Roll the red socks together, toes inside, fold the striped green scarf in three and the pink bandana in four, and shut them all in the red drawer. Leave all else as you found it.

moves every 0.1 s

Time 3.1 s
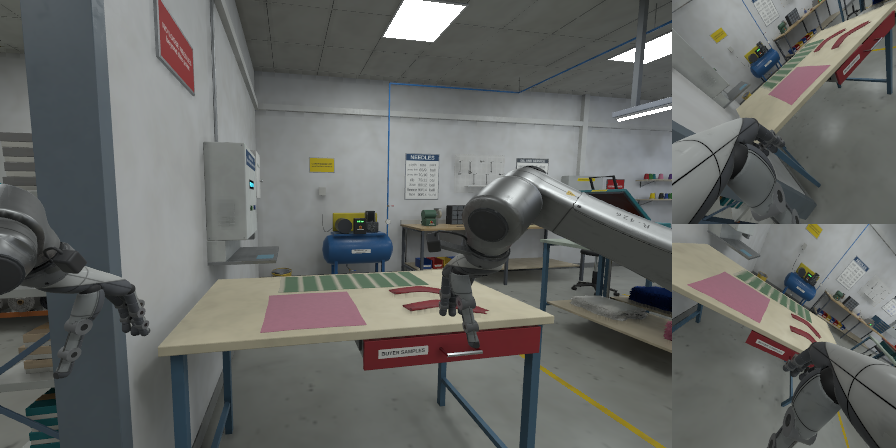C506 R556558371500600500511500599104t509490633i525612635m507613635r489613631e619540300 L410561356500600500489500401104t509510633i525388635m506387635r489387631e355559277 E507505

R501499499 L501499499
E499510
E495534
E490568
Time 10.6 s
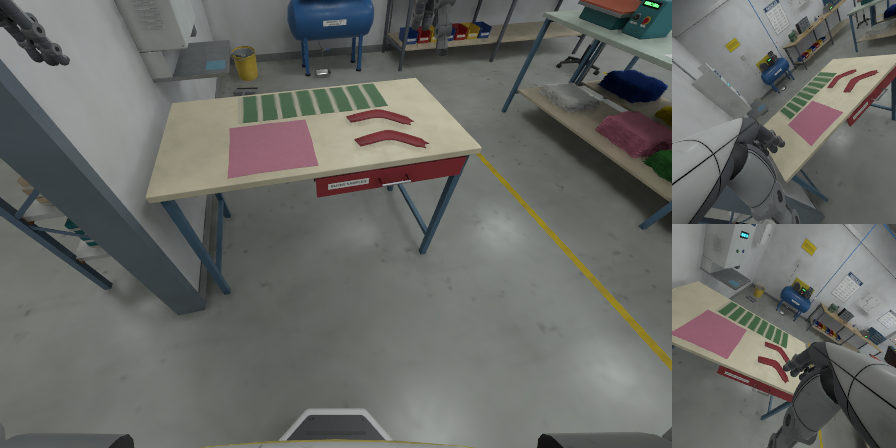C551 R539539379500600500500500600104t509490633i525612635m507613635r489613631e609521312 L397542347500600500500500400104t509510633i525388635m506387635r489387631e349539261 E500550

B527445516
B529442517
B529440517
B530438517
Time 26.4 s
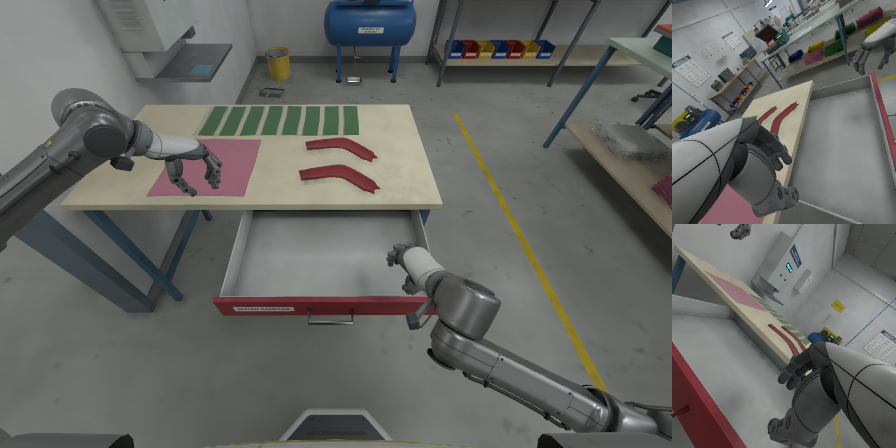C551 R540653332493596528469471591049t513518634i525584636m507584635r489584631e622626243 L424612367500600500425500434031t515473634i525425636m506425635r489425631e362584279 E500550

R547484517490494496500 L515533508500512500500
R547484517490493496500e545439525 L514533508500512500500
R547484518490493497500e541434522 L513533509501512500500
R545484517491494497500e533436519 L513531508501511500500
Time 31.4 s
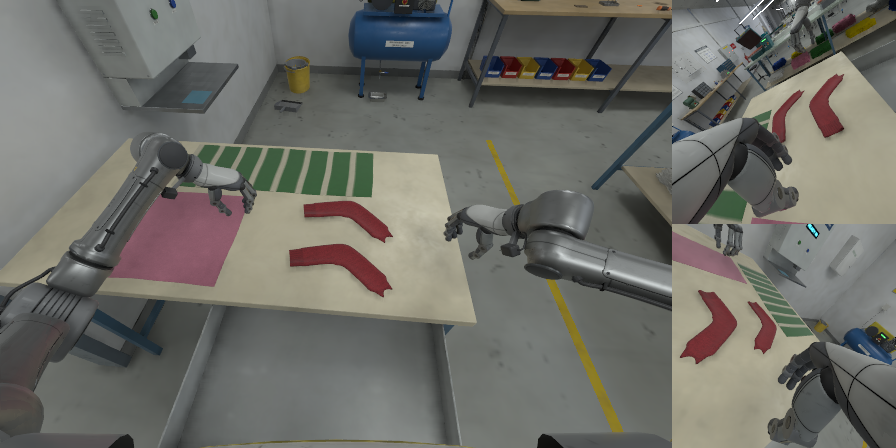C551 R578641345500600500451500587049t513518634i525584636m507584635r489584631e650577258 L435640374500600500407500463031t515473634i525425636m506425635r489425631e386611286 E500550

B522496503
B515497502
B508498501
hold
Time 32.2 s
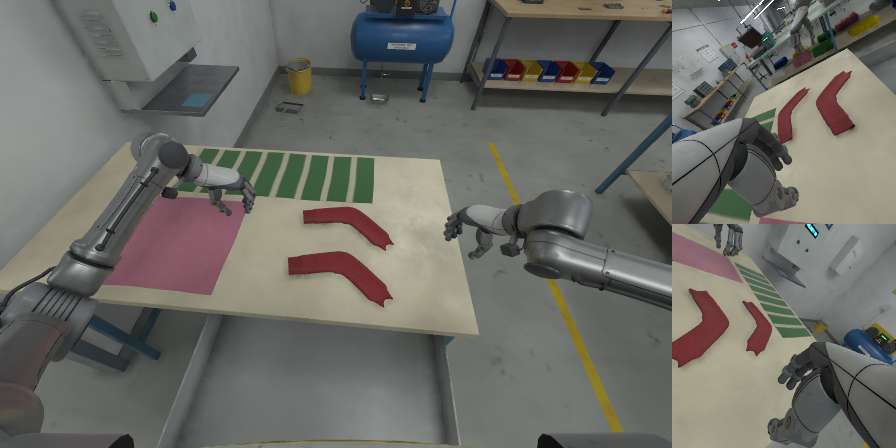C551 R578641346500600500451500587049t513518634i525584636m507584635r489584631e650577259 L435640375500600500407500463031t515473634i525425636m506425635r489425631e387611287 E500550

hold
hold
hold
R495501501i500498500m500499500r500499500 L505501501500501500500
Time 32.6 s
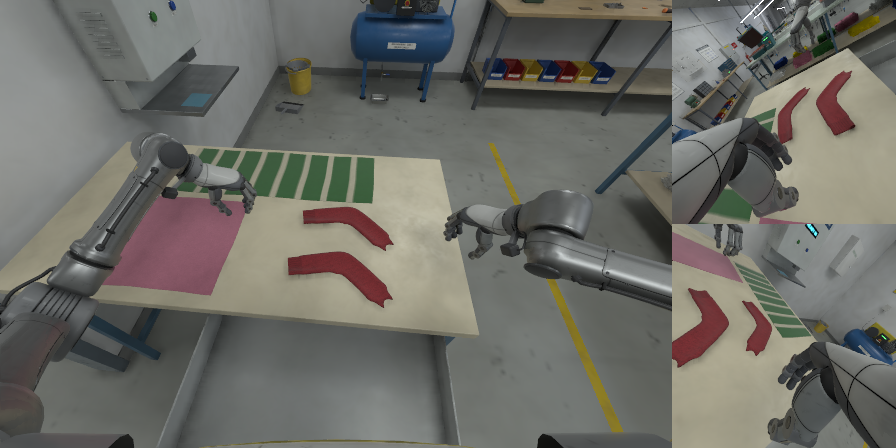C551 R578641346500600500451500587049t513518634i525584636m507584635r489584631e650577259 L435640375500600500407500464031t515473634i525425636m506425635r489425631e387611287 E500550

R489503506500499500500t501504501i500495500m500495500r500495500 L511504504500502500500
R481507512500497500500i500495500 L519507508500503500500
R473510515500496500500t501504500i500495500m500495500r500495500 L527509511500505500500
R466512519500496500500t501505500i500495500m500495500r500495500 L535512513500506500500
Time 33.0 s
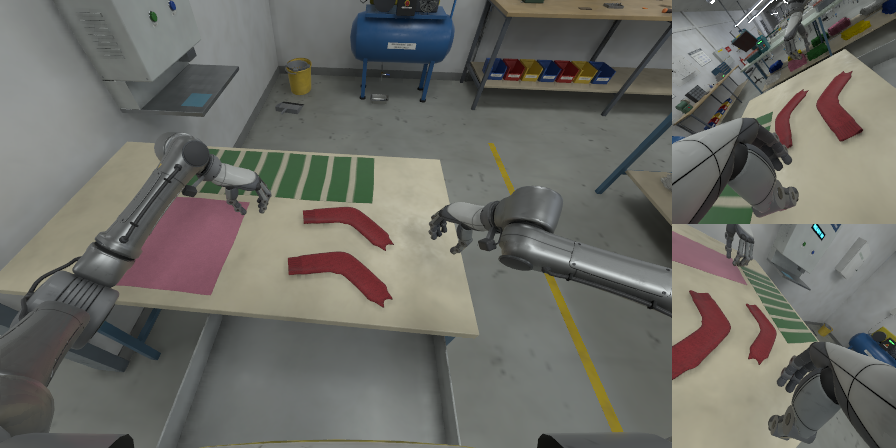C551 R570644351500600500448500585041t514522634i525579636m507579635r489579631e645584266 L444643378500600499405500468031t515473634i525425636m506425635r489425631e392611292 E500550

R462513522500496500500t500501500i500499500m500499500 L540514515501507500500
R461513523501495500500t500504499i500497499m500499499 L542515516501507500500
R460513523501495500500t500501500i500499500m500499500 L541514516501507500500
R460514522501495500500t500501500m500499500 L541514516501507500500
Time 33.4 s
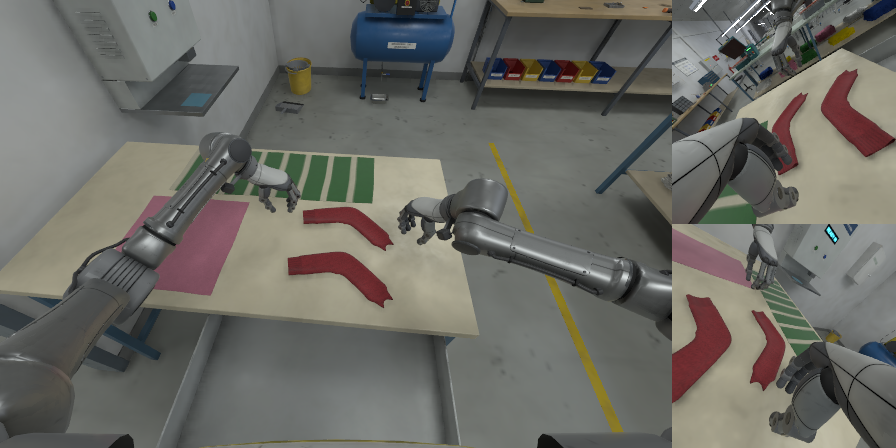C551 R551651362500600500441500581034t515526634i525575635m507576635r489576631e633595280 L464651386500600500402500480031t515473634i525425636m506425635r489425631e406611302 E500550

R461514522501495500500t500506499i500497500m500499500 L541514515500507499500
R464514521501496500500t500501500i500499500m500499500 L539515514501507499500
R467514519501496500500t500503500i500498500 L534515512501506500500
R475515514501497500500t500498500i500501500 L526516509501505500500
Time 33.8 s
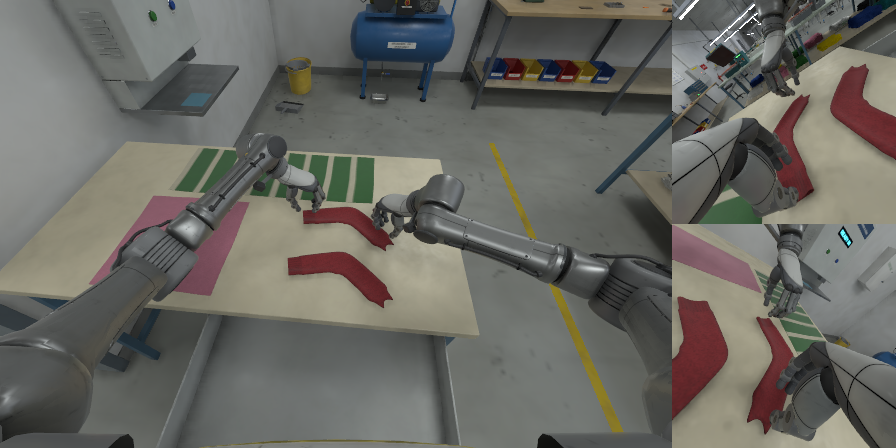C551 R536658371500600500436500577030t515528634i525573635m507575635r489575631e619602292 L480658392500600499400500490031t515473634i525425636m506425635r489425631e422607311 E500550

R482517509500498500500t500499500 L518517506501503500500
R490517504 L510517502
R497516500 L503516499501501500500
R500515498501500500500 L500514498
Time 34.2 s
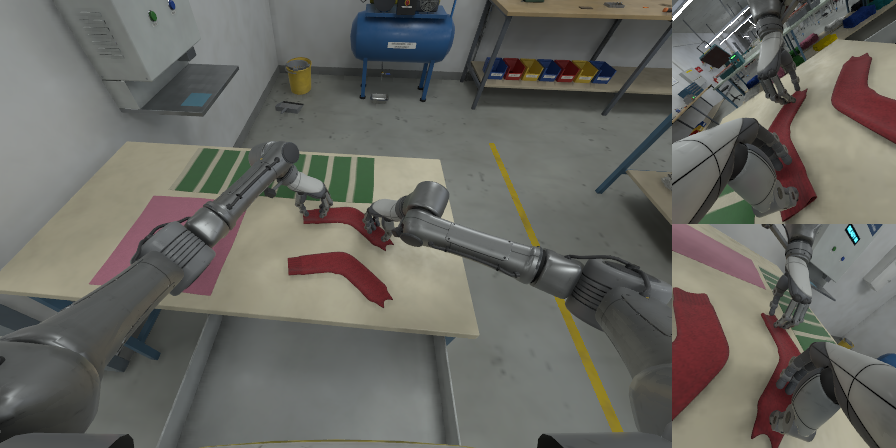C551 R532666373500600499435501576031t515527634i525574635m507575635r489575631e613606294 L484666394500600500400500493031t515473634i525425636m506425635r489425631e430606313 E500550

R500512499 L500511499
R500507499 L499506499
hold
L499499498
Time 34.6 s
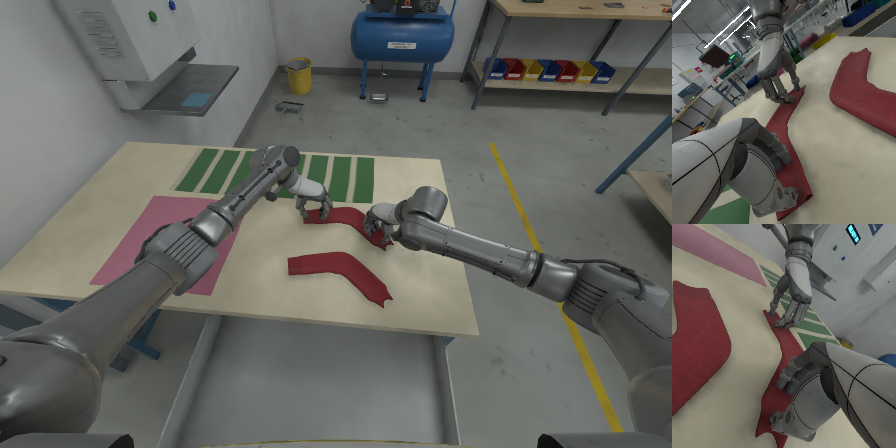C551 R532669373500600500435500576031t515527634i525574635m507575635r489575631e612608293 L484669394500600500400500493031t515473634i525425636m506425635r489425631e431607313 E500550

hold
hold
R499500499 L500501499
R499501499 Li499500500
R500502499m500500501 L499501498
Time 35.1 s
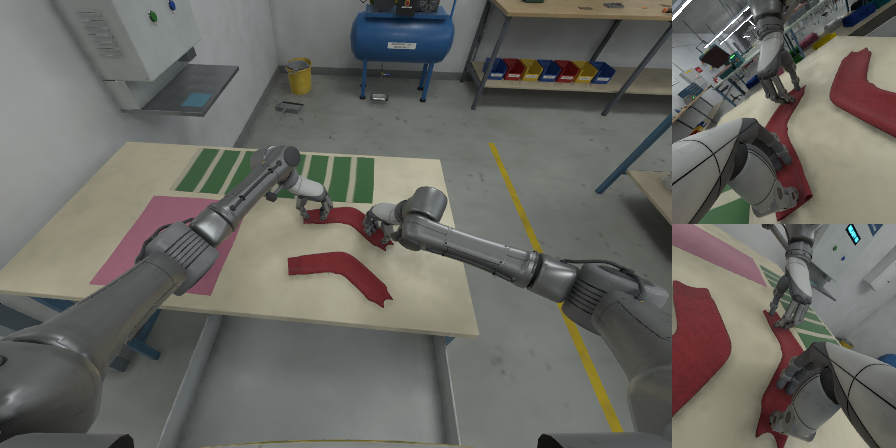C551 R532669374500600500435500576031t515527634i525574635m507575635r489575631e612608293 L484669394500600500400500493031t515473634i525426635m506425635r489425631e432607314 E500550

Ri500501501 Lm500500501
Rt500499501
hold
Rt500500501i500498500m500498500r500498500 Lt500499500i500502500m500502500r500502500
R499502500t501504500i500494500m500495500r500495500 L500502499t501496500i501505500m500505500r500505500
Rt501506500m500495500 L501502499m500505500
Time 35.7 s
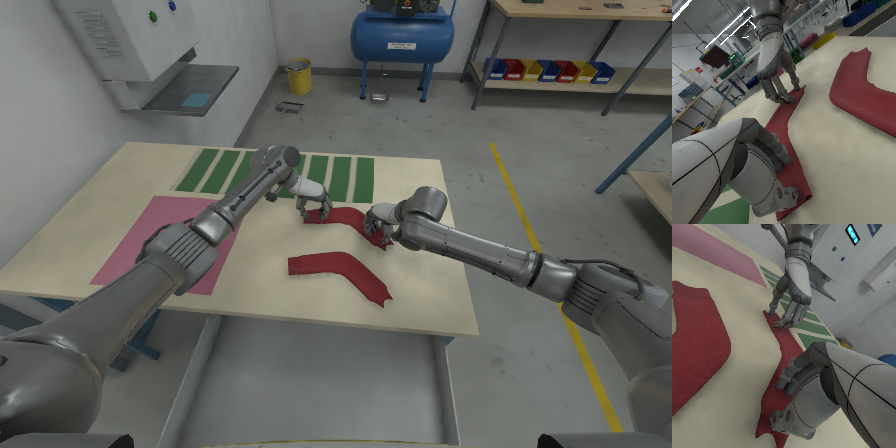C551 R532669374500600500435500576030t515527635i525573636m507574635r489574631e611608294 L484669394500600500400500493030t515473634i524426635m506426635r489426631e432607314 E500550

R498502500i500493500m500495500r500495500 L502502499t501496500i500505500m500505500r500505500
R498502501t501505500i500493500m500495500r500495500 L502502499t501496500i500505500m500505500r500505500
R499502501t501505500i500493500m500495500r500495500 L501502499i500505500m500505500r500505500
R499502501t501505500i500493500m500495500r500495500 L501502499t501496500i500505500m500505500r500505500
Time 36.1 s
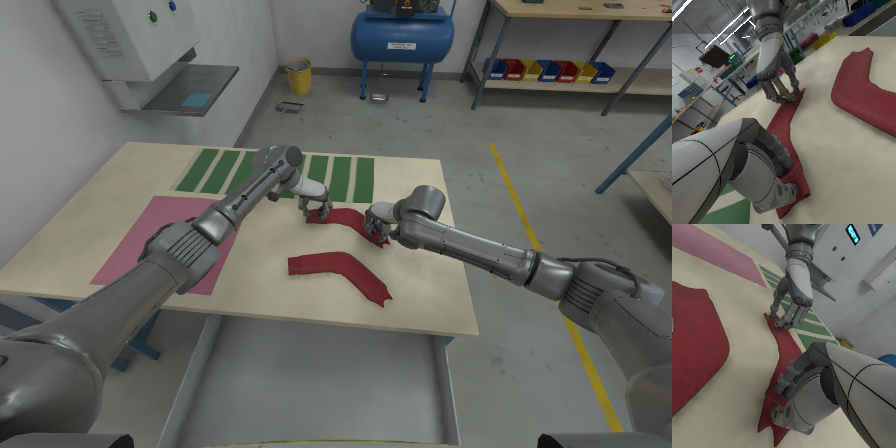C551 R531669375500600500435500576015t516534635i525564636m507566636r489567631e611608295 L485669395500600500400500493018t515468634i525434636m506434635r489434631e433606314 E500550

R499502501t501505500i500493499m500495500r500495500 L501502498t501496500i500505500m500505500r500505500
R499502501t501505500i500493499m500495500r500495500 L501502498t501496500i500505500m500505500r500505500
R499502500t501505500i500493499m500494500r500495500 L501502498t501496500i500506500m500505500r500505500
R498502500t501506500m500495500r500495500 L501502498t501496500i500506500m500505500r500505500
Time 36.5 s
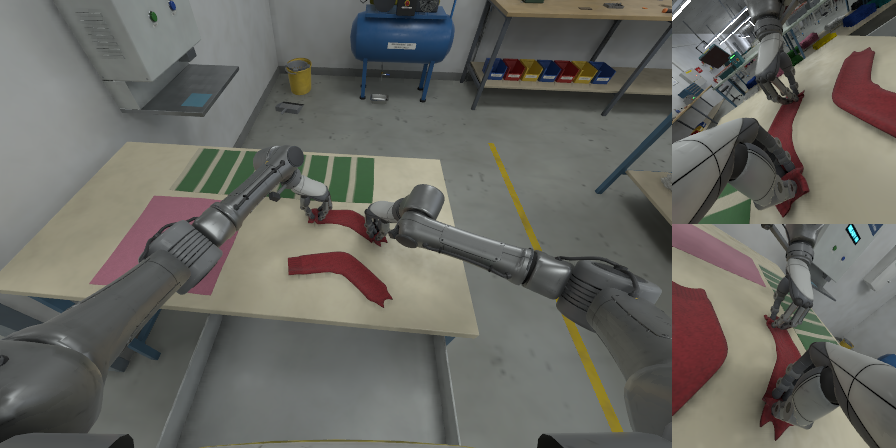C551 R531669376500600500435500576003t517539635i525556636m507560636r489561631e610608295 L486669395500600501400500493008t516464634i525440636m506439635r489440631e433606314 E500550

R498502501t501506500i500495499m500494500r500495500 L501502499t501496500i500506500m500505500r500505500
R498502501m500494499r500495500 L502502499t501495500i500506499m500505500r500505500
R498503501t500502499m500494499r500494500 Lt501495500i500506499m500505500r500505500
R498503501t501509497i498497499m500498499 L501502498t501494500m500505500r500504500
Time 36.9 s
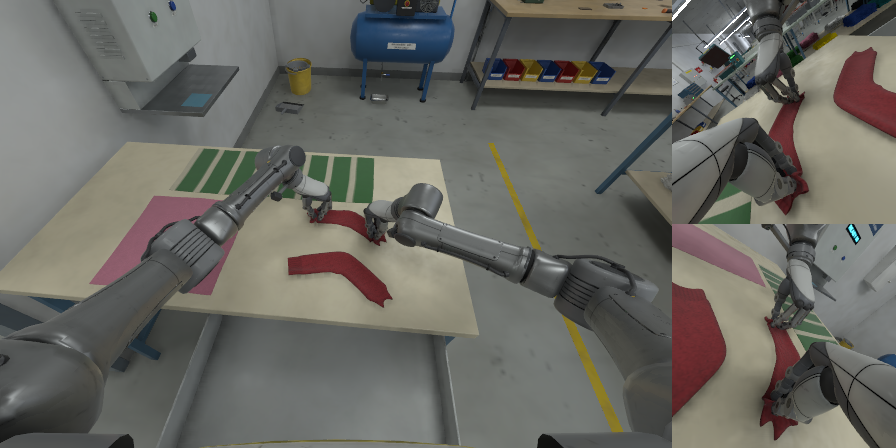C551 R530669376500600500435500576000t517539636i526553635m507554636r489554632e609608296 L487669395500600501400500493000t517461635i526446636m506445636r489446632e434606315 E500550

Rt502515495i498495498m499497498 Lt501495500m500505500
Rt503521494i497492497m499497498 Lt501492498i498504499m500503499
Rt502520494 Lt502485495i497507497m500504497
R499500500t502519493 L499501498t502480494i497510496m499506497
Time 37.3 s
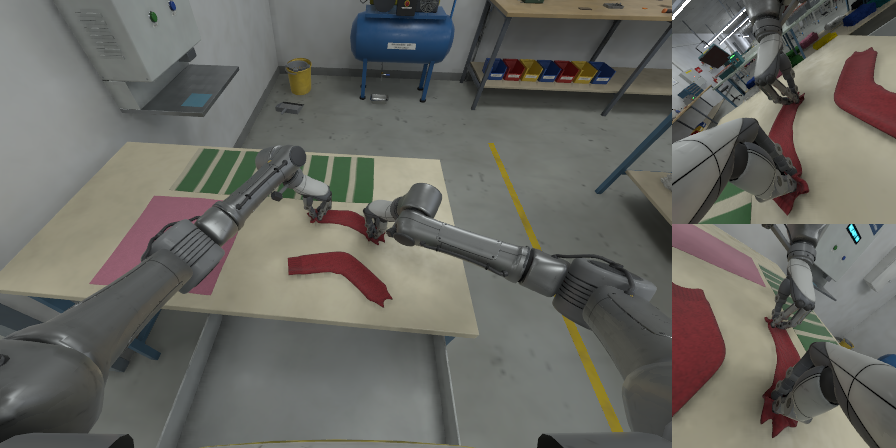C551 R530669377500600500435500576000t517542635i525555636m506554635r489552632e609608296 L488669395500600501400500493000t516461635i525447635m507447636r489448632e434606315 E500550

R499495500t502518493m500496498 L500495498t502480493
R499488500t502518493i498490496 L500489498t502480493
R499482499t502518494 L500482498t502480493
R499480498t502518494e504488507 L500479498t502480493
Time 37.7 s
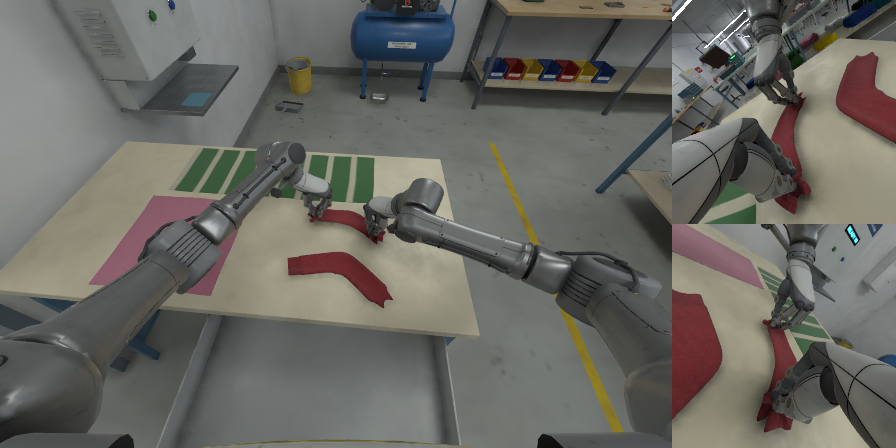C551 R530666376500600500435500576000t517543635i526555636m506553635r489552632e610606296 L488666394500600500400500493000t517461635i526448635m506448636r489448632e432606314 E500550

R499482499t502517494 L500482498t502480493
R500487500t502517494 L500488499t502480493
R499494500t502517494 L500494499t502480493
R499498499t502517494 Lt502480493
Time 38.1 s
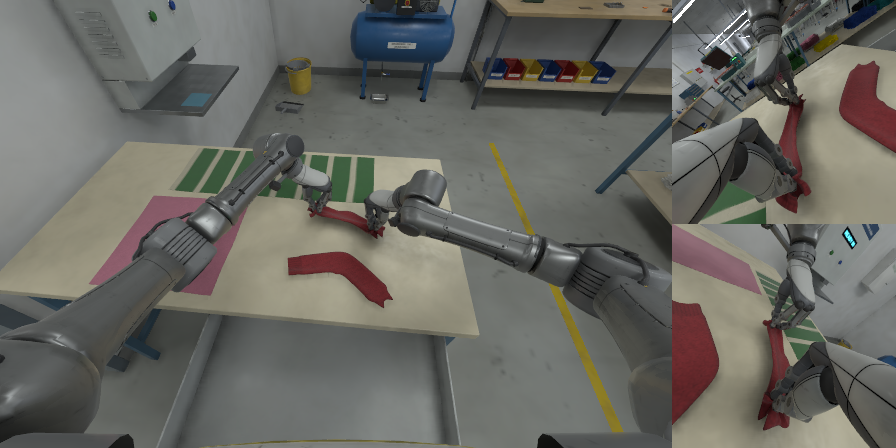C551 R530659377500600500435500576000t517544635i526555636m506553635r489552632e611603298 L488659394500600500400500493000t517461635i526448635m506448636r489448632e431605314 E500550

Rt502517494 Lt502480493
Rt502517494 Lt502480493
Rt502516494 Lt502480493
Rt502516494 Lt502480493
Rt502516494 L499499498t502480493
Rt502516494 Lt502480493
Rt502516494 Lt502480493
Rt502517494 Lt502480493
Rt502517494 Lt502480493
Rt502516494 Lt502480493
R501497497t502516494 L501497496t502480493
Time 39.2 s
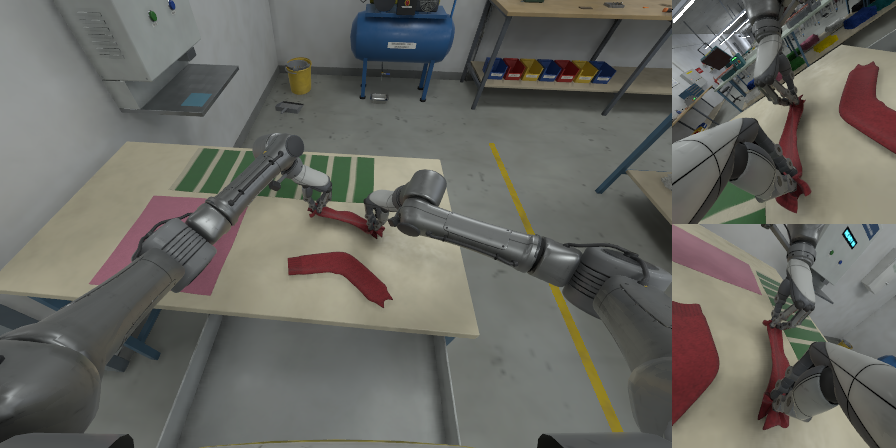C551 R530659376500600500435500576000t517544635i527555636m506553635r489552632e612603298 L488659394500600500400500493000t517461635i526448635m506448636r489448632e431605314 E500550

R503495492t502516494 L503495491500499500500t502480493
R506491485t502516494 L506491483t502480493
R508487477500499500500t502516494 L510486474500498499500t502480493
R509485470t502516494 L510485465t502480493
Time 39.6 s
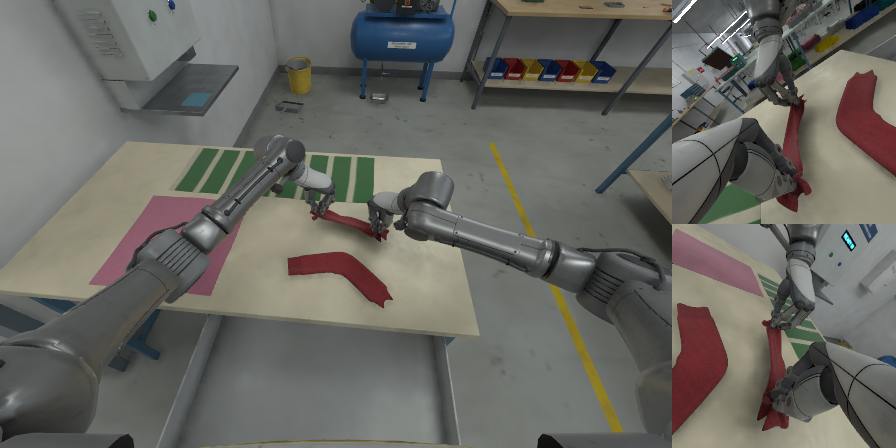C551 R532657372500600500435500576000t517544635i527555636m506553635r489552632e617602294 L490657389500600500400500491000t517461635i526448635m506448636r489448632e427610310 E500550

R508485463500499500500t502516494 L509485459500498500500t502480493
R502488458500499500500t502517494 L504488455t502480493
R495493456500499500500t502517494 L496493454499499499500t502480493
R489500457t502516494 L490500456t502480493
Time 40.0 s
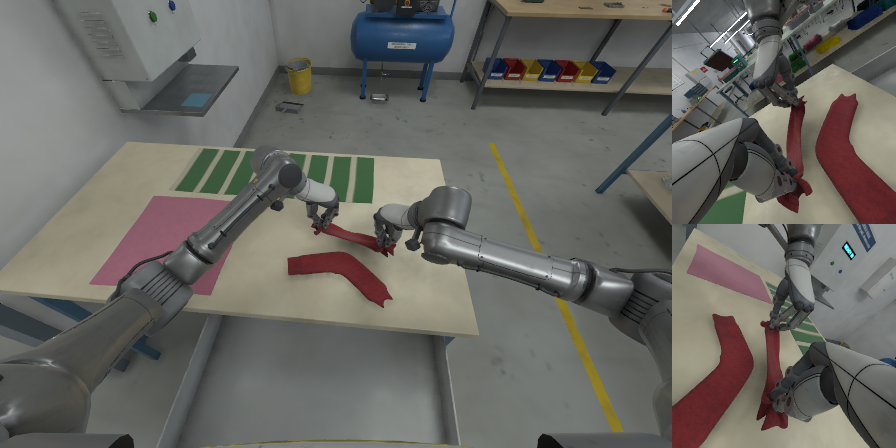C551 R533651353500600501434499575000t517544635i527555636m506553635r489552632e624603285 L493651369500600501401501488000t517461635i526448635m506448636r489448632e418620299 E500550

R486506459t502516494 L485507459t502480493
R485513464t502516494 L485513464t502480493
R487518470t502516494 L487518470t502480493
R490521476t502516494 L491521476t502480493
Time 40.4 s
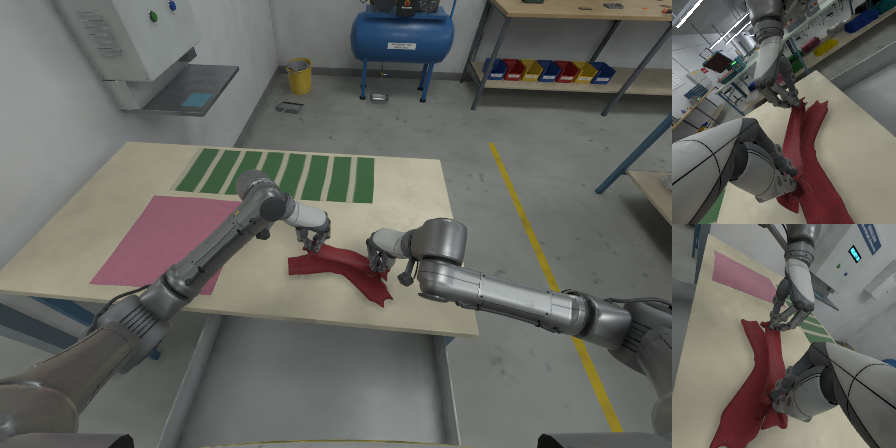C551 R528656338500600501433499575000t517544635i526555636m506553635r489552632e623611278 L487656353501600501401501488000t517461635i526448635m506448636r489448632e410627286 E500550

R493522482t502516494 L493523481t502480493e497511480
R495521487t502516494 L495521487t502480493
R497518491t502516494 L497518491t502480493
R498512495t502516494 L498512495t502480493
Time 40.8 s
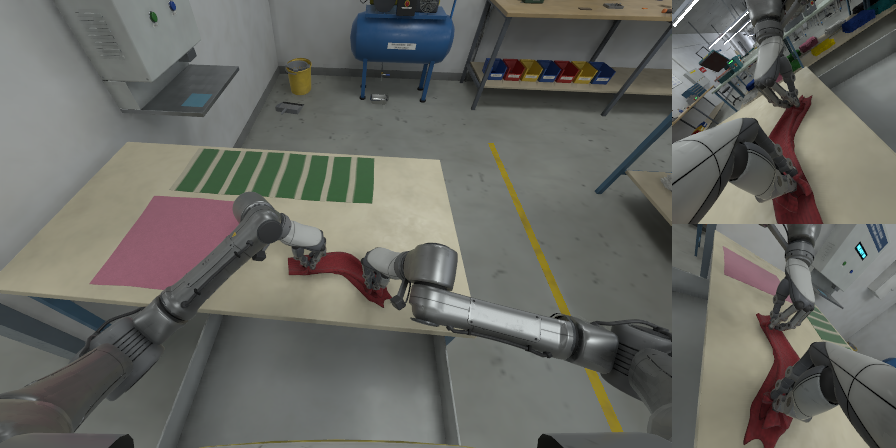C551 R526665332500600501433500575000t517544635i526555636m506553635r489552632e620617272 L485665348501600500401501488000t517461635i526448635m506448636r489448632e408631279 E500550

Rt502517494 Lt502480493
Rt502517494 Lt502480493
Rt502516494 L500499499t502480493
Rt502516494 Lt502480493
Rt502516494 Lt502480493
Rt502516494m500497498 Lt502481494
Rt500507497i498498499m500504500r500506501 L499499499t501490496i499499499m501496499r500492501
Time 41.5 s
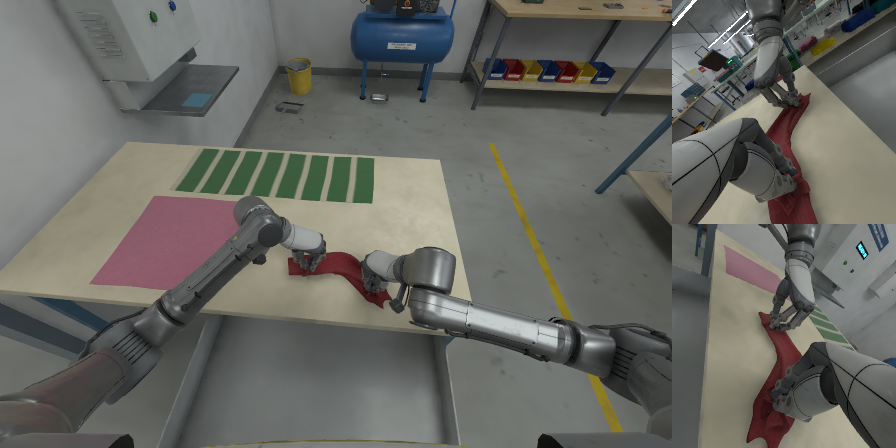C551 R525667332500600501433499574000t517544635i526555636m507553635r489552632e620618271 L485667347501600500401501488000t517461635i526448635m506448636r489448632e408631278 E500550

R500500498t498491499i500512501m500514501r500514501 Lt498508499i502480503m501484501r500482501
Rt497480500i500521500m500519501r500524500 Lt497520499i501472501m501472501r500469501
R500499499t496477501i499521500m500520501r500519500 Lt496523499i501471500r500478500
Ri499514499m500513500r500509499 Lt498515500i498482498m500485499r500489499
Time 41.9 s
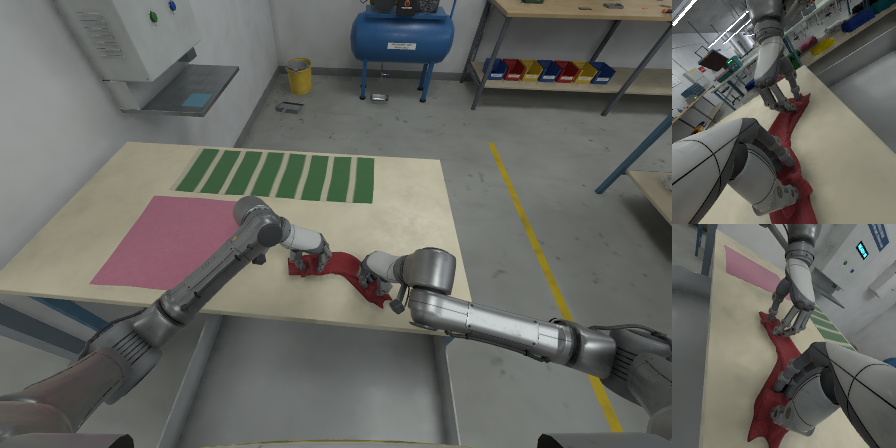C551 R525667332500600501433499575028t515528635i526573636m507572635r489573632e620618271 L485667347501600500401501488037t514477634i526424637m507423637r489421633e408631278 E500550

Rr500506499 Li498492498m500493499r500495498
Lt500501500i499498499
hold
Lr500499500
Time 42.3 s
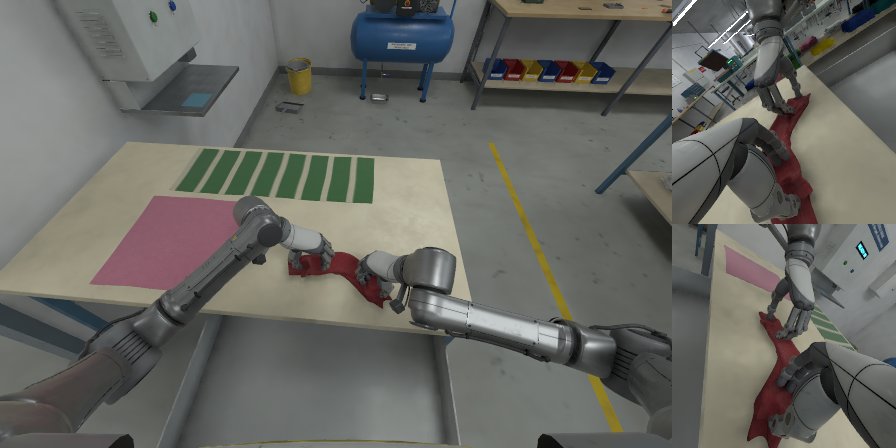C551 R525667332500600501433499575040t514522635i525578635m507578635r489579631e620618271 L485667347501600500401501488049t513482634i525417635m507417636r489416631e408631278 E500550

L499499499
R501499498 L498499499
R502500497 L497500499
R502500497 L497500499
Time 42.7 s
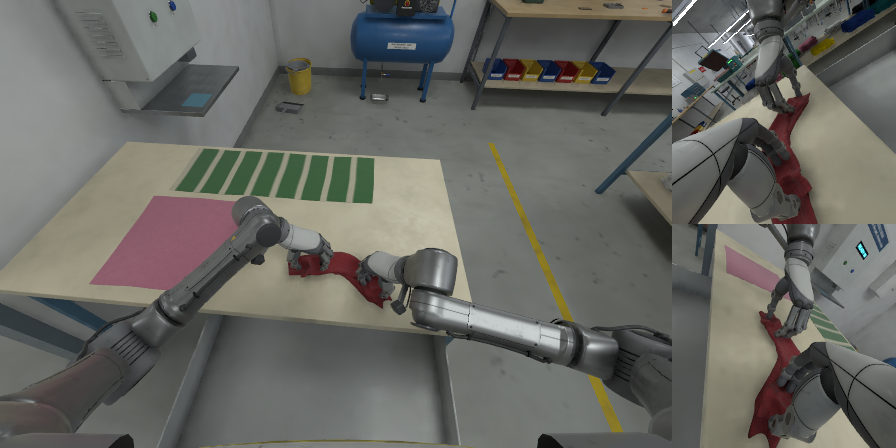C551 R526667331500600501433499575040t514522635i525578635m507578635r489579631e621618270 L484667347501600500401501488049t513482634i525416635m507416636r489416631e407631278 E500550

R502499496 L496499498
R502499496 L495499498
R503500495 L495500499
R504499494 L494499499
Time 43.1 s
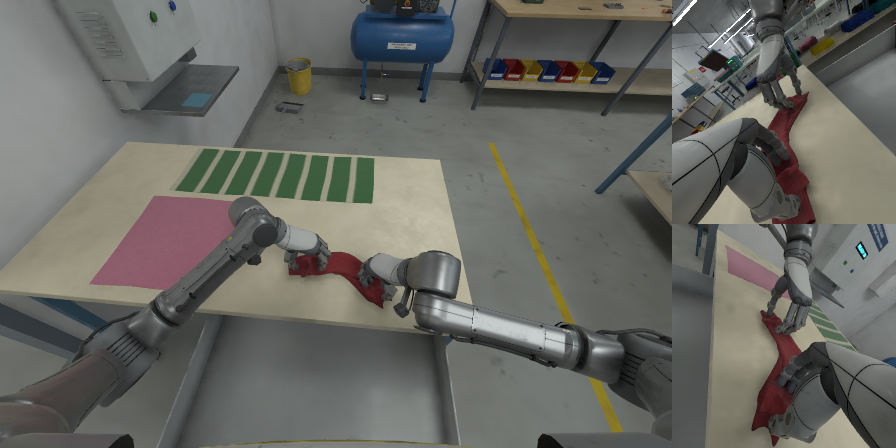C551 R527667330500600501433499575040t514522635i525578635m507578635r489579631e622618269 L482667347501600500401501488049t513482634i525416635m507416636r489416631e406631277 E500550

R505498493 L492498498
R506493493 L491493497
R507487493 L492487497
R511480494500499500500 L497481497500503500500
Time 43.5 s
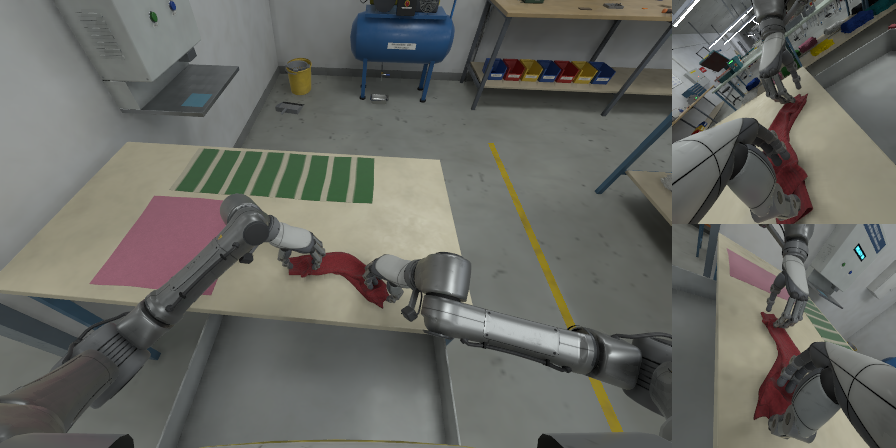C551 R531663327500600501433499574040t514522635i525578635m507578635r489579631e625616267 L479663346501600500401501489049t513482634i525416635m507416636r489416631e403630277 E500550

R519476497e521476503 L505478496500506501500
R529476500500499500500 L517480493500509501500
R538478502500498500500 L527483491500512500500
R545482504500498500500 L534488489500515500500
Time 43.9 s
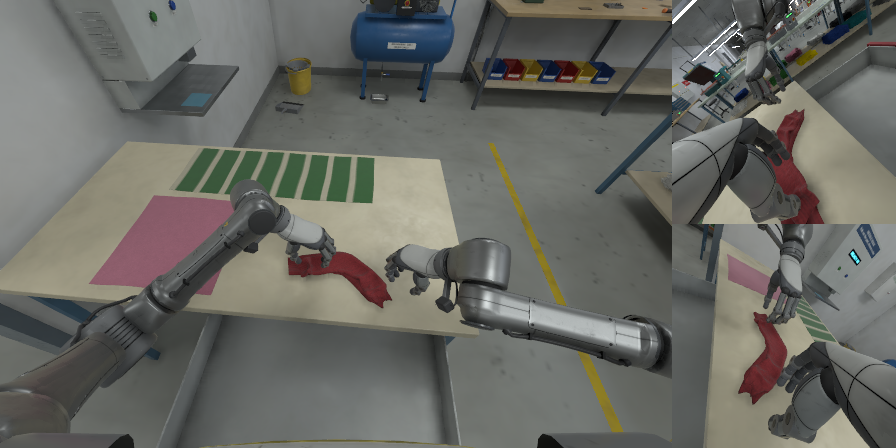C551 R544653327500600501431499573040t514522635i525579635m507578635r489579631e637602265 L487655343500600500400500505049t513482634i525416635m507416636r489416631e405627283 E500550

R550486505499498500500 L538494487500517500500e526497521
R551489505499498500500 L538496488500517500500
R548489505500498500500 L536496489500516499500
R541490504500498500500 L530497490500514499500
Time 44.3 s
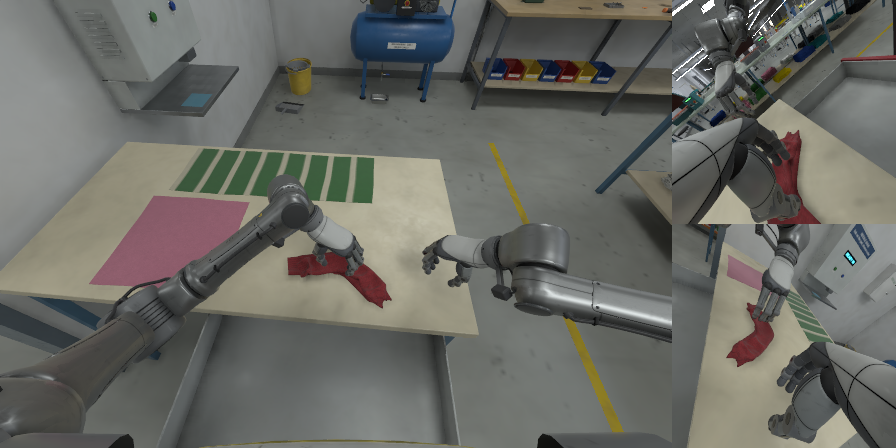C551 R566648330499600501429499570040t514522635i525579635m507578635r489579631e649580258 L503654338500600500405500530049t513482634i525416635m507416636r489416631e415625292 E500550

R531492503 L523497491499511500500
R517496501 L511498495500506500500
L502499498500502499500
L499499499
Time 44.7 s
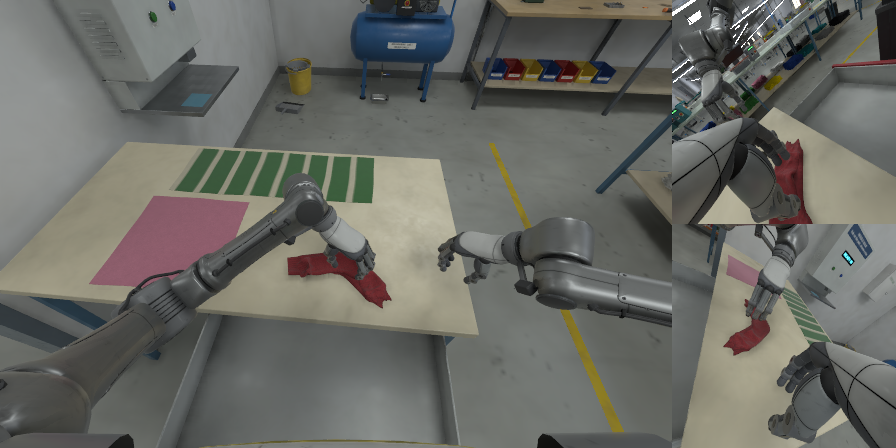C551 R573647330499600500429499570040t514522635i525579635m507578635r489579631e652571255 L508653337501600500407501537049t513482634i525416635m507416636r489416631e420624296 E500550

hold
hold
hold
L504500496501502501500
L510502493501505501500
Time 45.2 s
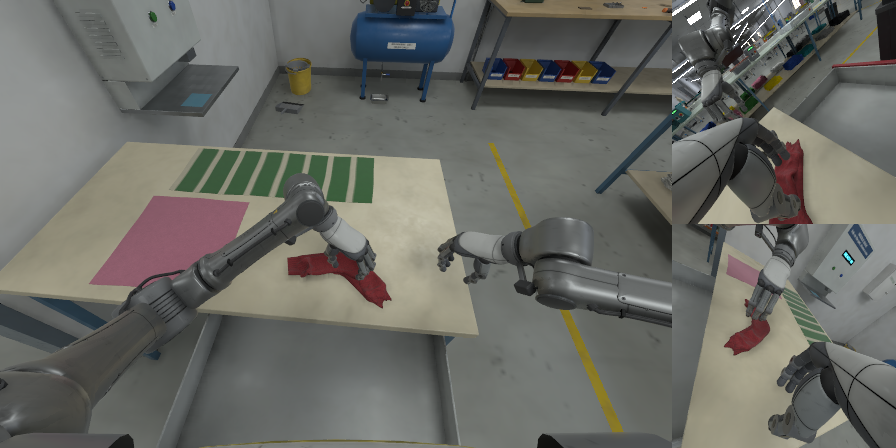C551 R573647330499600500429499570040t514522635i525579635m507578635r489579631e652571255 L509654336500600500408500538049t513482634i525416635m507416636r489416631e421624296 E500550

L519504488501509502500
L526506483502512503500
L533508480503515504500
L536509478503516504500e531492514
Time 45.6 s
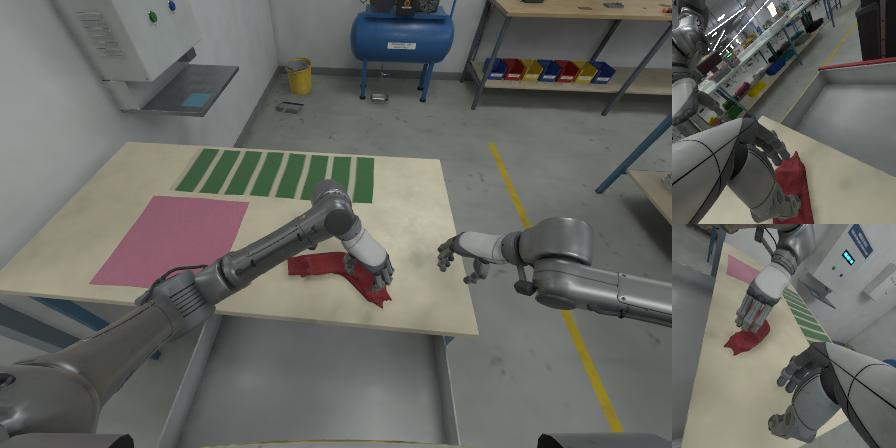C551 R573647330500600500429500570040t514522635i525579635m507578635r489579631e652571255 L518656331497600503414496551049t513482634i525416635m507416636r489416631e431622300 E500550

L530511481502513503500e524488515
L521514486501510502500e519492509
L511516491501506501500e513499502
L505516495
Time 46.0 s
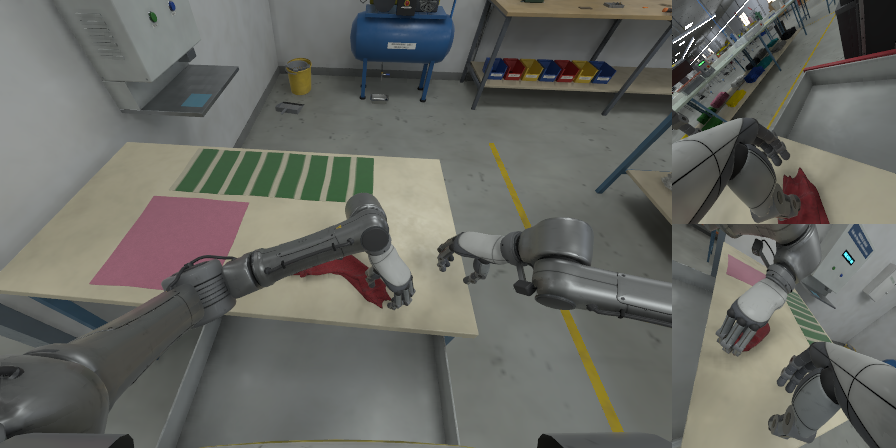C551 R572647330499600500429499570040t514522635i525579635m507578635r489579631e652571255 L529662324492599506426490566049t513482634i525416635m507416636r489416631e439620304 E500550

R499498499 L501514498500501499500
L499511499
R499499499 L499506499
hold
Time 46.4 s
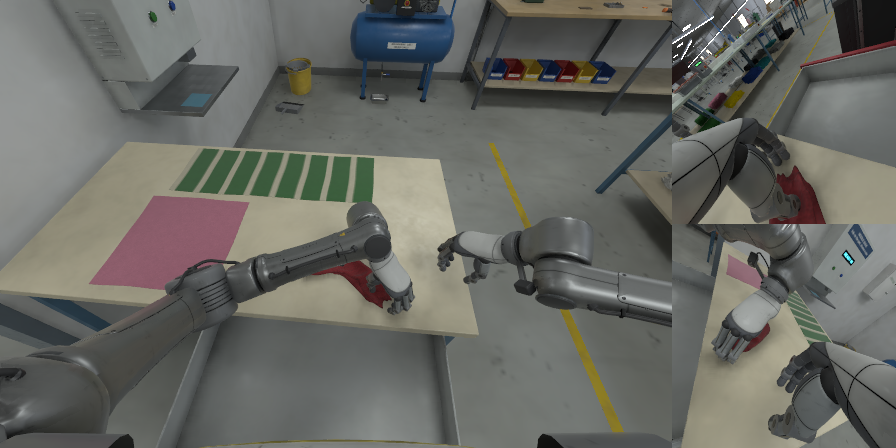C551 R572647330499600500429499570040t514522635i525579635m507578635r489579631e652571255 L530668324493600506427490567049t513482634i525416635m507416636r489416631e440621302 E500550

hold
L499499499
hold
hold
hold
L499499500
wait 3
Lt501496500i500503500m500504500r500503500
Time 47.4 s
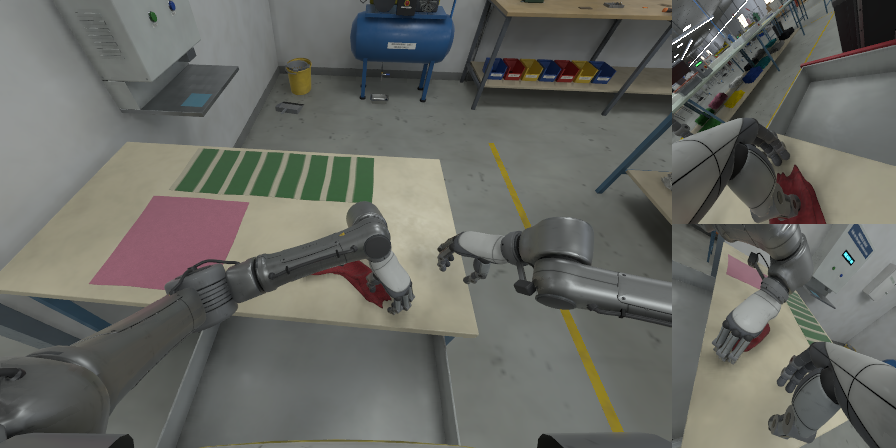C551 R572647330499600500429499570040t514522635i525579635m507578635r489579631e652571255 L530668324493600507427490567049t513482634i525416635m507416636r489416631e440621302 E500550

L498499499t501495500i500505500m500506500r500505500
L498499500t501495500i500505500
L498499500t501496500i500505500m500506500r500505500
L498499501501500501500t501496500i500505500m500506500r500505500
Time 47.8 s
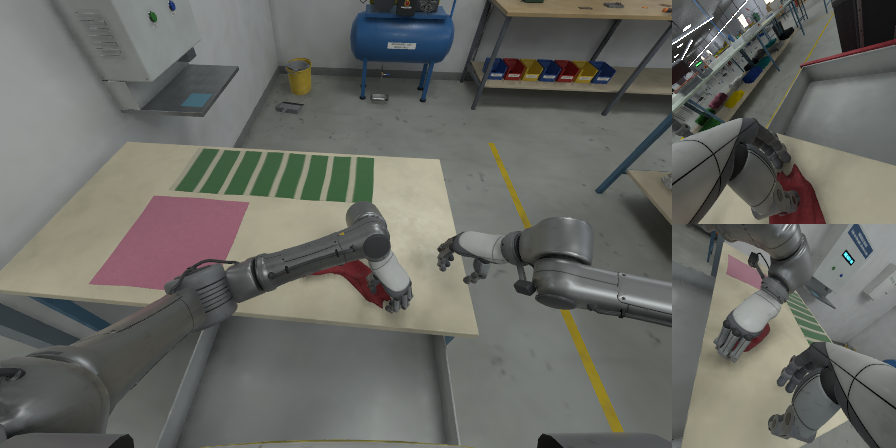C551 R572647330499600500429499570040t514522635i525579635m507578635r489579631e652571255 L530668324493600507427490567038t514477634i525422635m507423636r489421631e440621302 E500550

L497500501i500505500m500506500r500505500
L497500501t501496500i500505500m500506500r500505500
L497499501t501496500i500505500m500506500r500505500
L497499501501500501500t501496500i500505500m500506500r500504500
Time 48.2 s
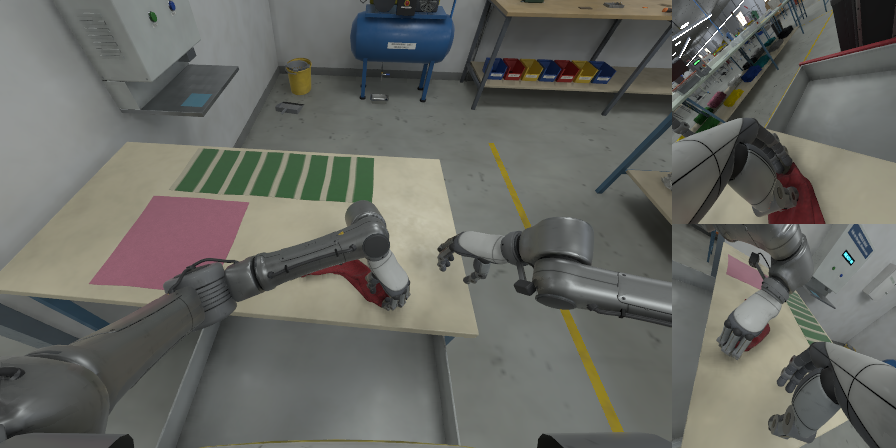C551 R572647330499600500429499570040t514522635i525579635m507578635r489579631e652571255 L529668325492599507427489567028t515473634i525428635m507430636r489427631e439620303 E500550

L497500500t501496500i500505500m500506500r500504500
L497500500t501496500i500505500m500506500r500504500
L497499501t501496500i500505500m500506499r500504500
L497499501501500500500t501496500i500505500m500506499r500505500
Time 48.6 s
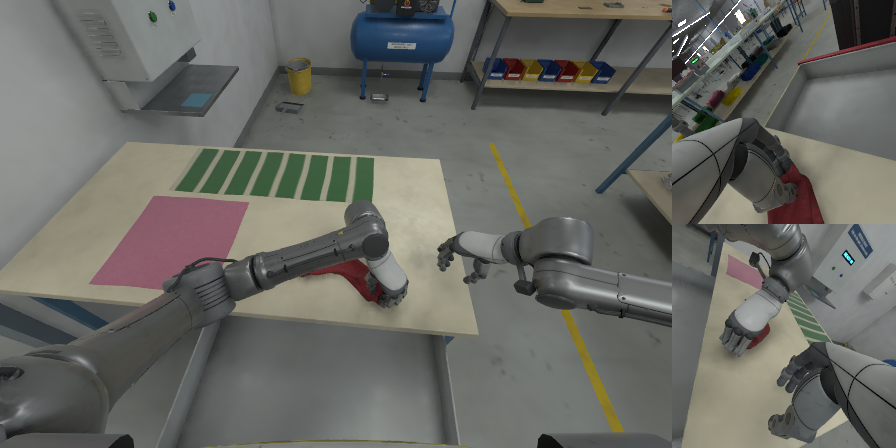C551 R572647330499600500429499570040t514522635i525579635m507578635r489579631e652571255 L528669326491599508427488567015t516468634i525435635m507438636r489433631e439620303 E500550

L498499501t501496500i500505500m500506500r500505500
L498499500t501496500i500505500r500505500
L497499500501500501500t501496500i500506500m500505500r500505500
L497500501t501496500i500506500m500506500r500505500
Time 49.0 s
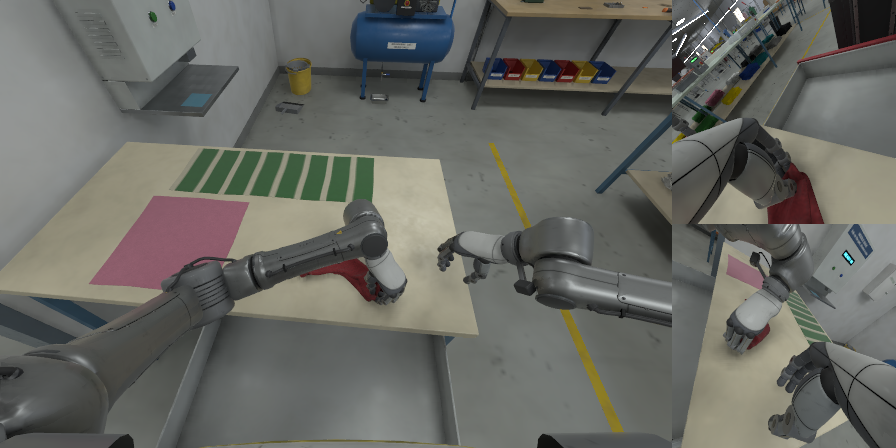C551 R572647330499600500429499570040t514522635i525579635m507578635r489579631e652571255 L527669326490599510427486567005t516463634i525441636m507444636r489439631e438620303 E500550

L497499501t501495500i500506499r500505500
L497497501499500499500t501495500i500506499r500505500
L496494502498500498500t501493500i500505499r500505500
L494490504497500497500t501494498i499502499r500505500
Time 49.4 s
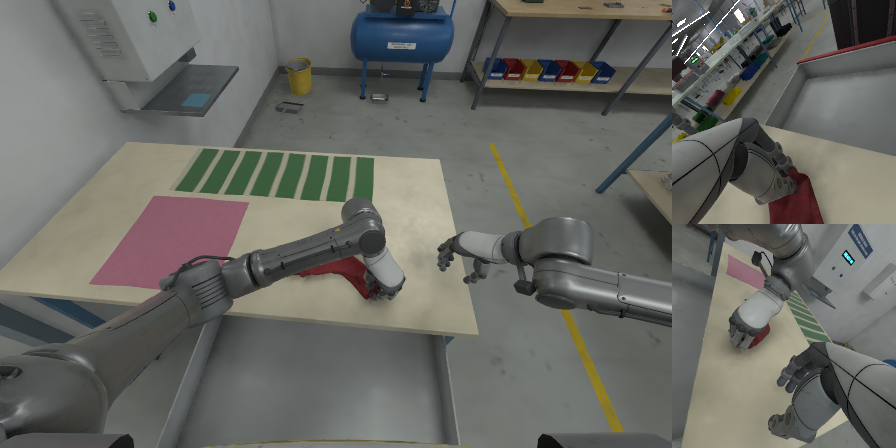C551 R572647330499600500429499570040t514522635i525579635m507578635r489579631e652571255 L527668327491599509427487567001t516463635i526446636m507446637r489444631e437619304 E500550

L492486505495500495500t502487496i498505498m499506497
L489485508492500491500t502481494i497508497m499507496
L486485510489500488500t502479494i498508497m499507496
L483488513487500486500t502480494
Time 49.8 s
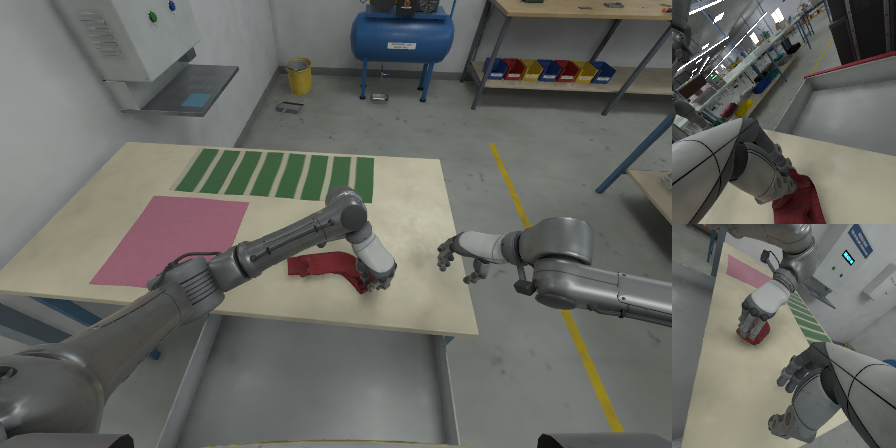C551 R572647330499600500429499570040t514522635i525579635m507578635r489579631e652571255 L523661331504600497426505567000t516462635i525447635m507446637r489448631e432618304 E500550

L481492516485500484500t502480493
L480496517484500482500t502481493
L480501517484500483500t502481494
L481506515485500484500t502481494
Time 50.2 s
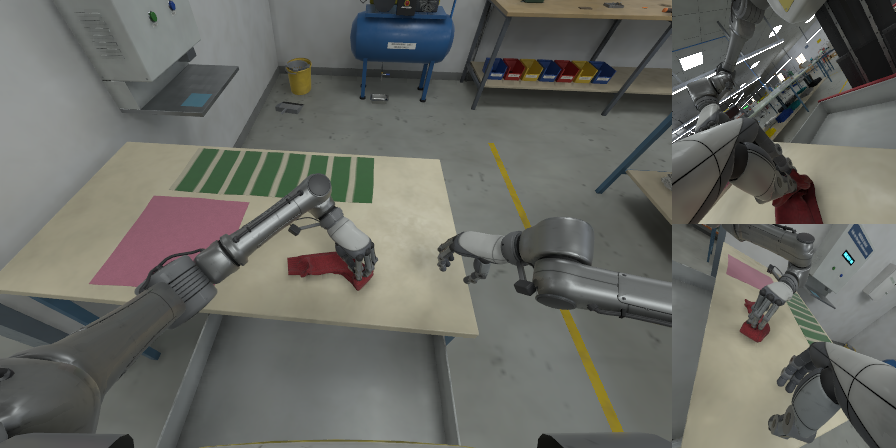C551 R573647330499600500429499570040t514522635i525579635m507578635r489579631e652571255 L516659337529592474432539562000t516461635i525447635m507446637r489448631e430618304 E500550

L483508513487500485500t502481494
L486508511489500488500t502481494
L490507508492500491500t502481494
L494503503496500495500t502481494e509491509
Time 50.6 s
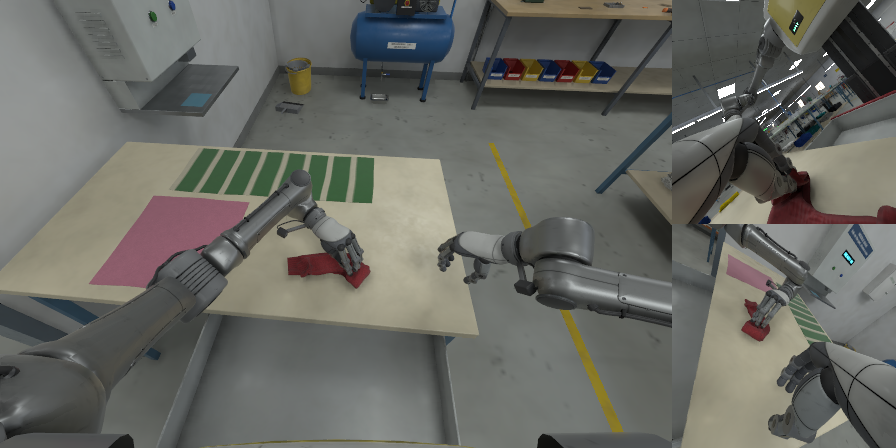C551 R573647330499600500429499570040t514522635i525579635m507578635r489579631e652571255 L511662342546578459442562553000t517461635i525447635m507446637r489448631e435616306 E500550

Lt502481494e503494506
L498499499t502481494
Lt502481494
Lt502482494
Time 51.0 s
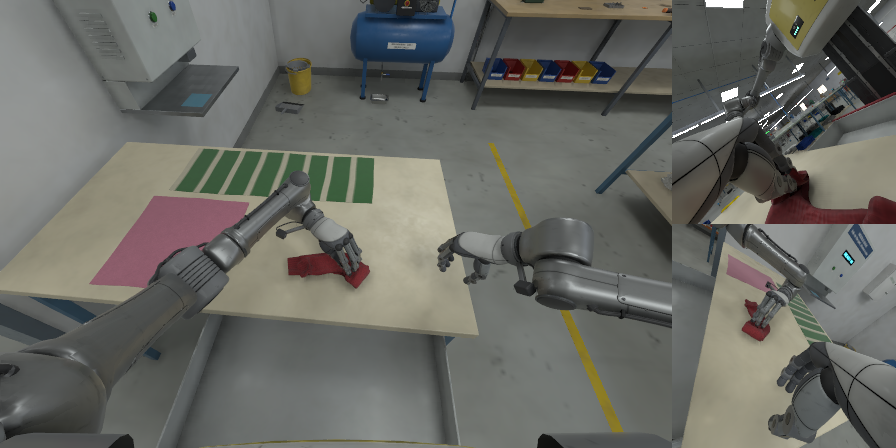C551 R573647330499600500429499570040t514522635i525579635m507578635r489579631e652571255 L510663342547578458443563552000t517461635i525447635m507446637r489448631e435616307 E500550

Lt501489496i499502499m499500498r500494501
Lt499503498i500488501m499487500r500483501e501495505
Lt498513499i501480501m499483499r500478500
Lt497516500i500479500m500479500r500485499
